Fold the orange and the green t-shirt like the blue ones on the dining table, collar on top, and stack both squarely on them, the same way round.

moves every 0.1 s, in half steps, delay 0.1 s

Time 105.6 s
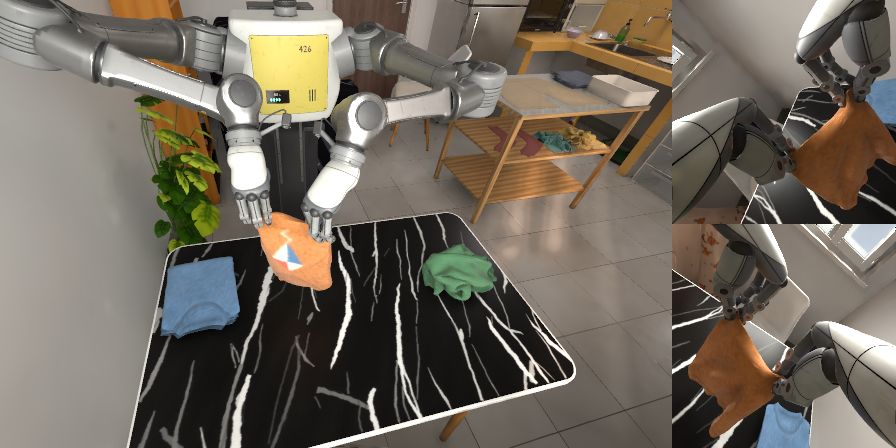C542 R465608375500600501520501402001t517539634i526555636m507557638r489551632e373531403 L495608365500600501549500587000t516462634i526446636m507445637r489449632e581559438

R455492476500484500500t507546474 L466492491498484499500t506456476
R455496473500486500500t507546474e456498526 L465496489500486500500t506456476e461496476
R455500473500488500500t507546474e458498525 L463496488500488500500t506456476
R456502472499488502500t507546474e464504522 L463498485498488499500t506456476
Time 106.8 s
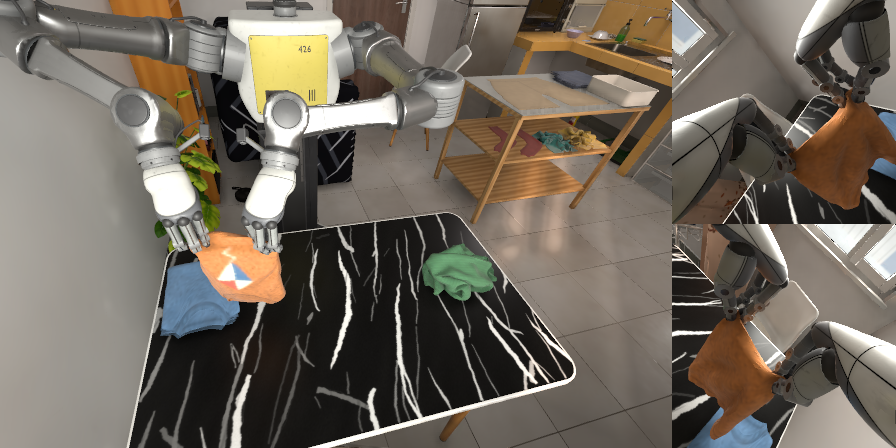C542 R437608356501600501548500412001t517539634i526555636m507557638r489551632e349531418 L468608356500600501521499598000t517462634i526446636m507445637r489449632e554560424

R456500472499488502500t507546474e491492511 L462498487498488499500t506456476
R459500471499488502500t507546474 L463498485497488500500t506456476
R458500473499488502500t507546474 L462498487499488502500t506456476
R456500472499488502500t507546474 L462500487500488500500t506456476e445494491
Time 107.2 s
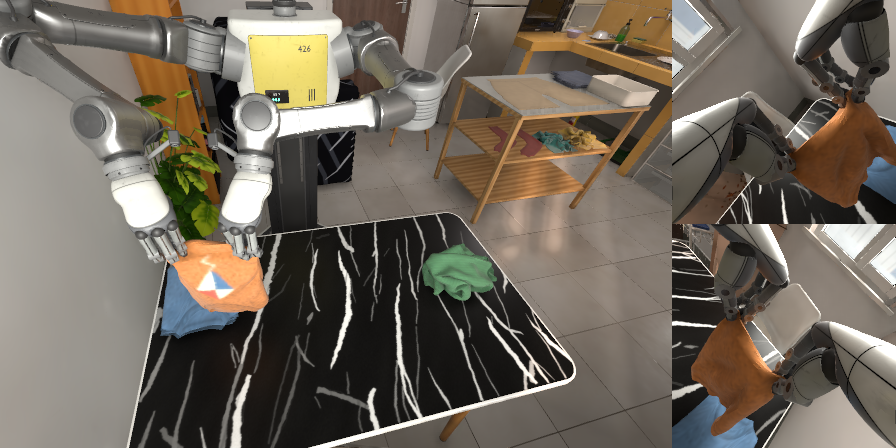C542 R428608350501600501556500417001t517539634i526555636m507557638r489551632e346530422 L459608352500600500513500599000t517462634i526446636m507445637r489449632e543560421

R456500472500488500500t507546474e500494503 L462498487498488499500t506456476
R456500472500488500500t507546474 L462498487498488499500t506456476
R457498470499488502500t507546474 L463498488497488500500t506456476
R456502472499488502500t507546474 L463500488497488500500t506456476
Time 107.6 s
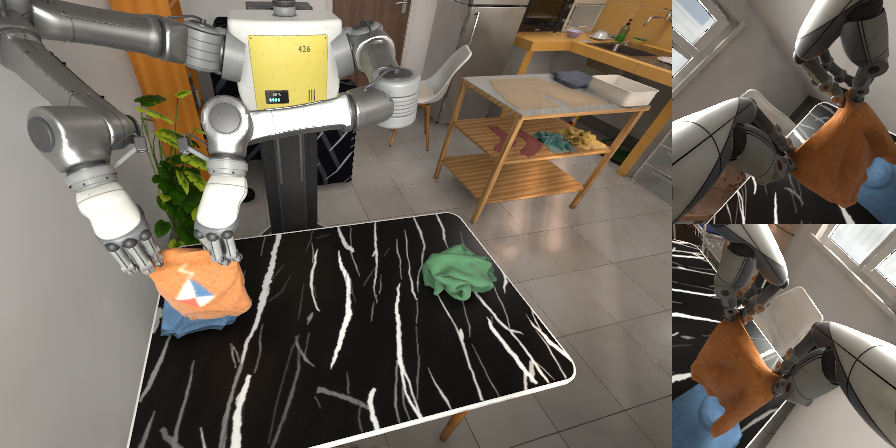C542 R419609343501600501563500423001t517540634i526555636m507557638r489551632e345528423 L450609349500600501504499600000t517462634i526446636m507445637r489449632e531559419

R456500472499488502500t507546474 L465498486498486499500t506456476
R467500481499492502500t507545474 L474498491500490500500t506456476
R484500492t507545474 Lt506456476
Rt507545474 L503496503t506456476
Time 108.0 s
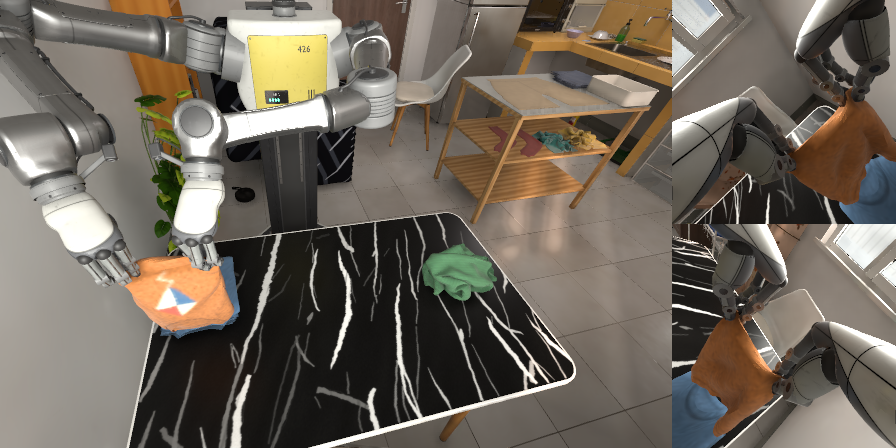C542 R412609338501600501568500427001t517540634i526555636m507557638r489551632e345529423 L443609346500600501496499600000t517462634i526446636m507445637r489449632e520559419

Rt507545474 Lt506456476
Rt507545474 Lt506456476
R496498502t507545474 L504498501t506456476
Rt507545474 Lt506456476
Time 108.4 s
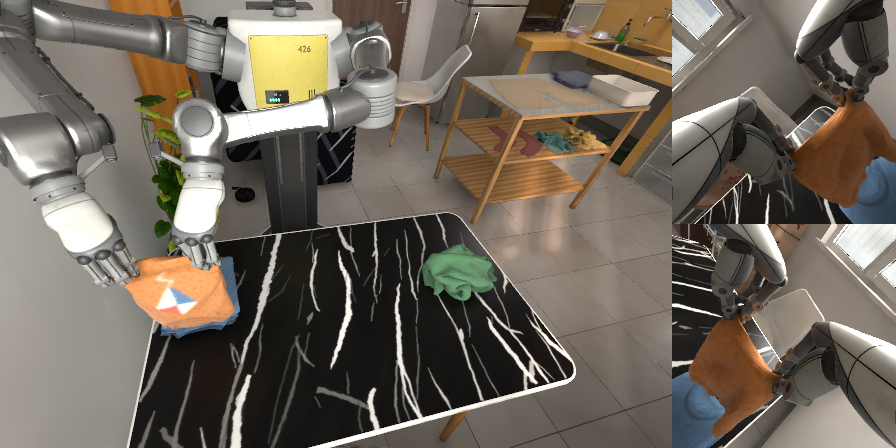C542 R412609338501600501568500427001t517540634i526555636m507557638r489551632e345529423 L443609346500600500496500600000t517461634i526446636m507445637r489449632e520559419

Rt507545474 Lt506456476
Rt507545474 Lt506456476
Rt507545474 Lt506456476
Rt507545474 Lt506456476
Rt507545474 Lt506456476
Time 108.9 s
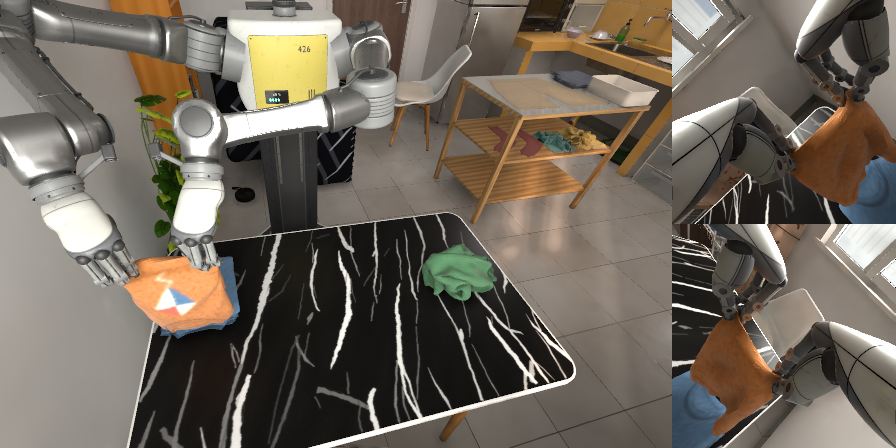C542 R412609338501600501568500427001t517540634i526555636m507557638r489551632e345529423 L443609346500600500496500600000t517461634i526446636m507445637r489449632e520559419

Rt507545474 Lt506456476
Rt507545474 Lt506456476
Rt507545474 Lt506456476
Rt507545474 Lt506456476
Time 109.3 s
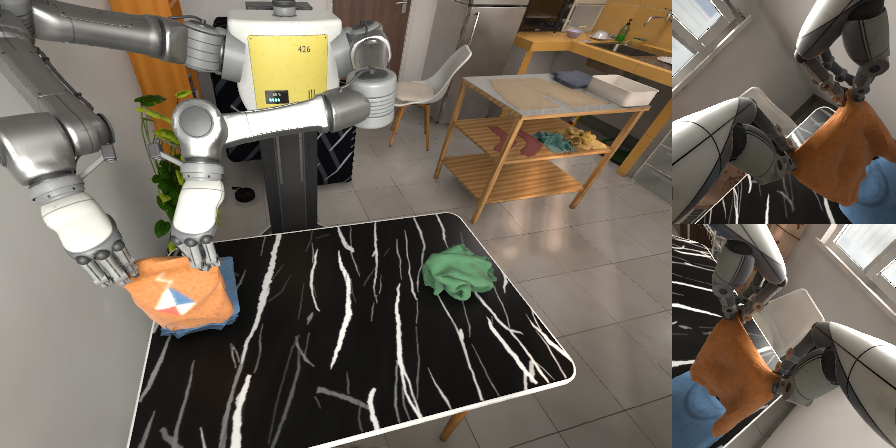C542 R412609338501600501568500427001t517540634i526555636m507557638r489551632e345529423 L443609346500600500496500600000t517461634i526446636m507445637r489449632e520559419

Rt507545474 Lt506456476
R497500500499500502500t507545474 L506498502496500499500t506456476
R497504497492500501500t507545474 L506502499491500498500t506456476
R498508496486500499500t507545474 L508506496487498497500t506456476
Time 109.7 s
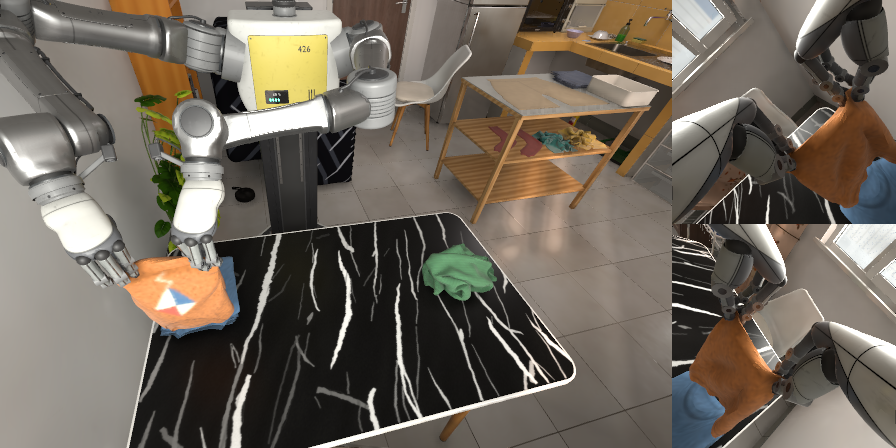C542 R412609338501600500568499427001t517540634i526555636m507557638r489551632e345529423 L443609346500600498497502600000t517461634i526446636m507445637r489449632e520559419

R500508497483500496500t507545474 L508508496484498495500t506456476
R500510497483500496500t507545474 L508508496482500493500t506456476
R501510496483500496500t507545474 L508508496484500495500t506456476
R501510496483500496500t506545474e492522501 L508508496483500496500t506456476
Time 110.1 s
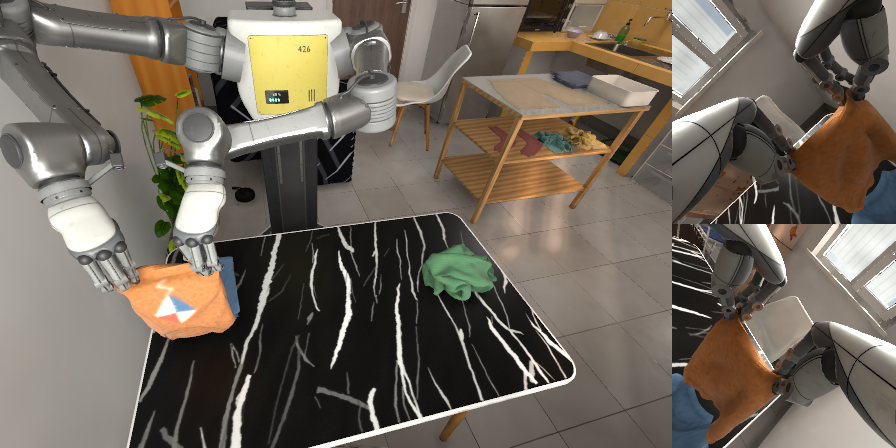C542 R413611336503599489568490427001t517540634i526555636m507558638r489551632e342532425 L443611344503599488496512599000t517461634i526446636m507445637r489449632e520562419

R501510496483498496500t506545474e489530501 L508508496483500496500t506456476
R503510497483498496500t506545475e485544503 L508508496484500495500t506456476
R500512497483500496500t506545475e483550504 L507508495484500495500t506456476
R500512497483500496500t506545475 L507510495483500496500t506456476
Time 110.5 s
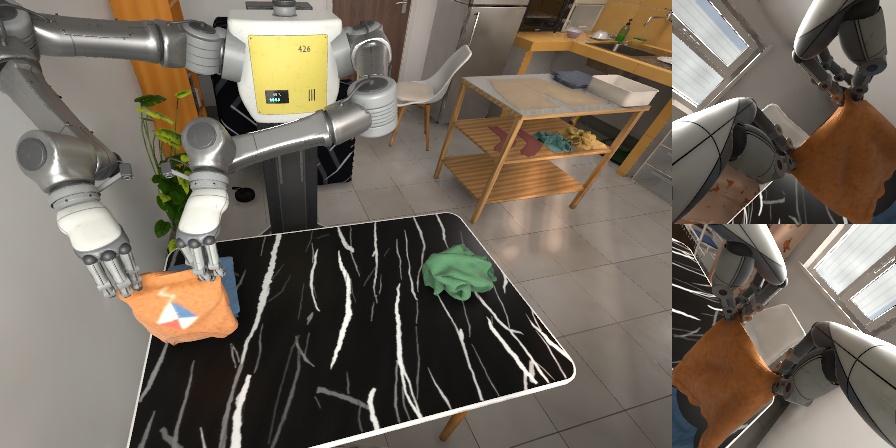C542 R414613334506597476568478430001t517540634i526556636m507558638r489551632e339538426 L444613342507597475497525597000t517461634i526446636m507445637r489449632e521564419

R501510496483500496500t506545475 L508508496483500496500t506456476
R501510496483500496500t506545475 L508508496483500496500t506456476
R501510496483500496500t506545475 L507508495483500496500t506456476
R498510496484500497500t506545475 L507508498485500496500t506456476
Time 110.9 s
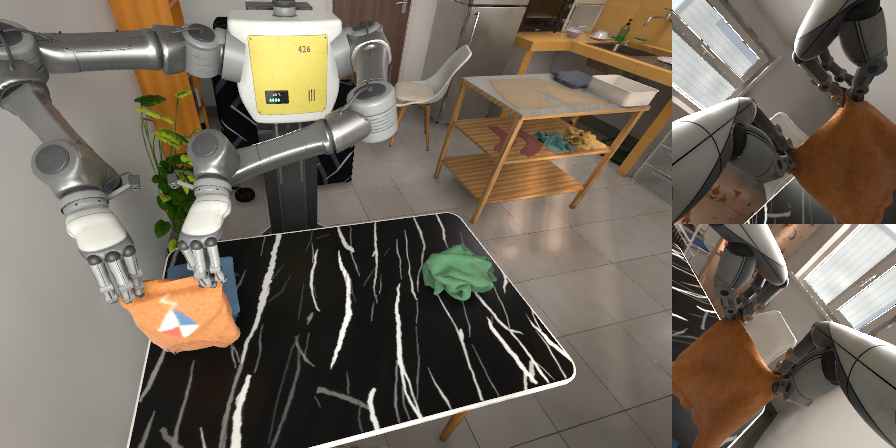C542 R415615332509593464567468433001t517540634i526556636m507558638r489551632e335549428 L445616340510592463498537593000t517461634i526446636m507444637r489449632e522567420

R497506497t506545475 L506504499t506457476
Rt506545475 Lt506457476
Rt506545475 Lt506457476
Rt506545475 Lt506457476
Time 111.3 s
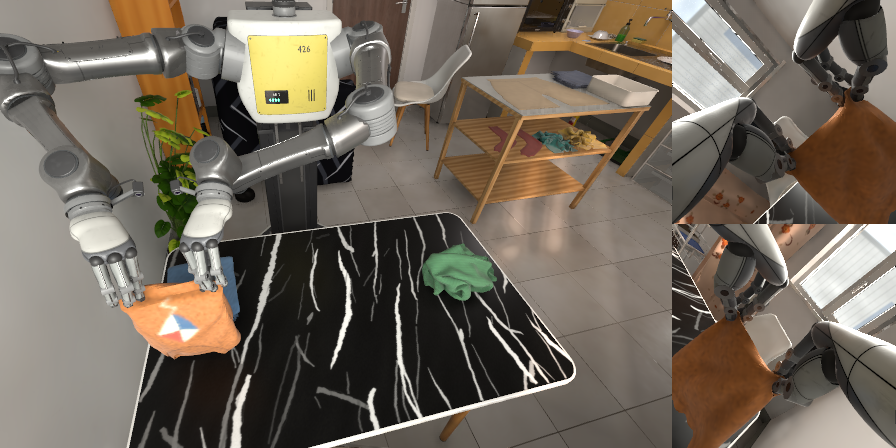C542 R415616331510591460567464435001t517540634i526556636m507558638r489551632e334556429 L445617339511591459499541591000t517461634i526446636m507444637r489449632e521569420

Rt506545475 Lt506457476
Rt506545475 Lt506457476
Rt506545475 Lt506457476
Rt506545475 Lt506457476
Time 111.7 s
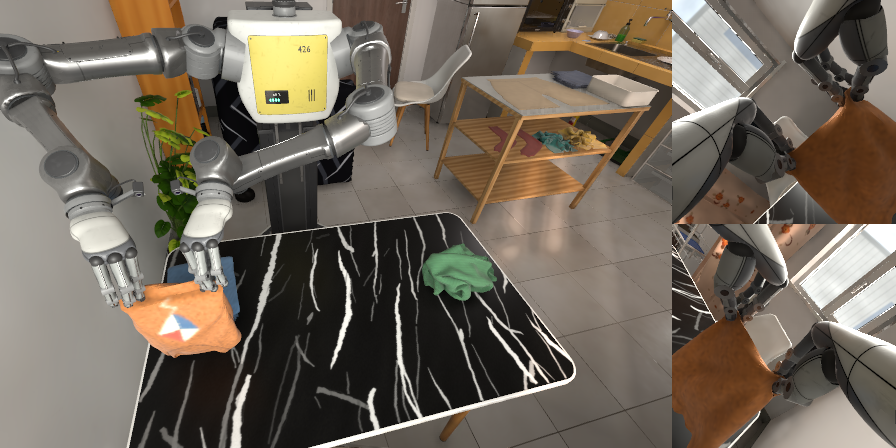C542 R415616331510591460567464435001t517540634i526556636m507558638r489551632e334556429 L446617339511591459499541591000t517460634i526446636m507444637r489449632e521569420

Rt506545475 Lt506457476
Rt506545475 Lt506457476
Rt506545475 Lt506457476
Rt506545475 Lt506457476
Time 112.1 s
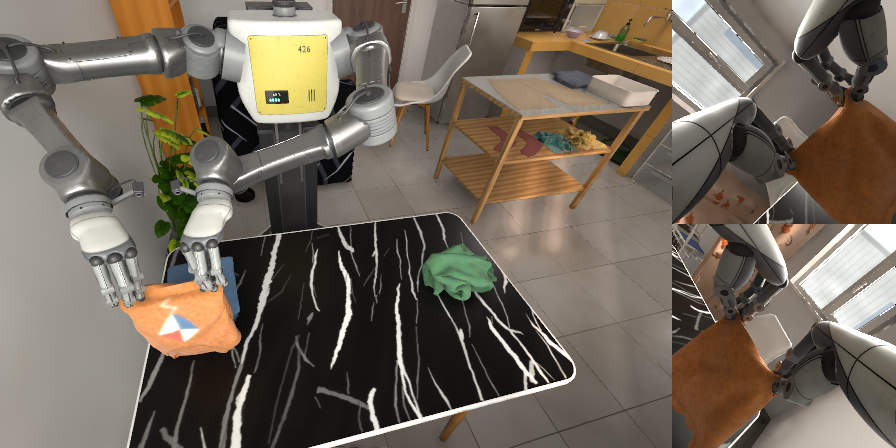C542 R415616331510591460567464435001t517540634i526556636m507558638r489551632e334556429 L446617339511591459499541591000t517460634i526446636m507444637r489449632e521569420

Rt506545475 Lt506457476
Rt506545475 Lt506457476
R495506506496500499500t506545475 L501504508497500500500t506457476e493502499
R493516512494500498500t506545475 L497512513496500499500t506457476e492506501
R490522515494500498500t506545475 L493516518494500498500t506457476
R490522515494500498500t506545475 L495518519494500498500t506457476
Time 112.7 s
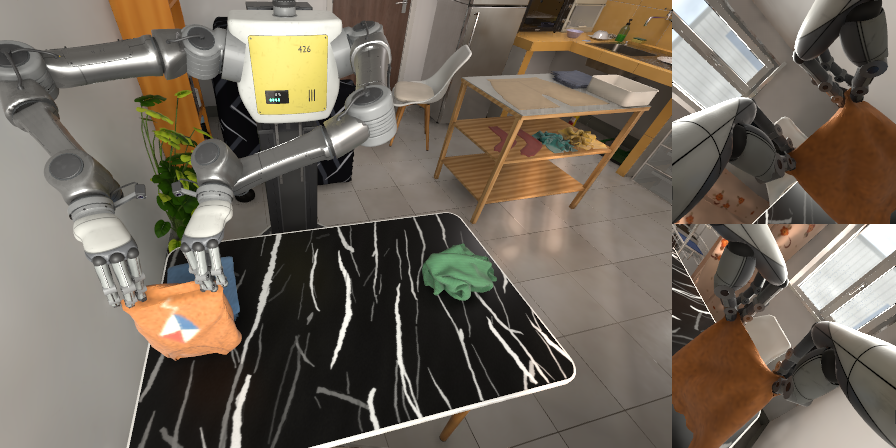C542 R414619333511590457566461436001t517540634i526556636m507558638r489551632e333559431 L445619341511590457499543590000t517460634i526446636m507444637r489449632e521569420

R492522516494500498500t506545475 L498518519t506457476
R493522518493500499500t506545475 L498518519496500499500t506457476
R492520519t506545475 L496516520494500498500t506457476
R491518521496500499500t506545475 L496516520494500498500t506457476
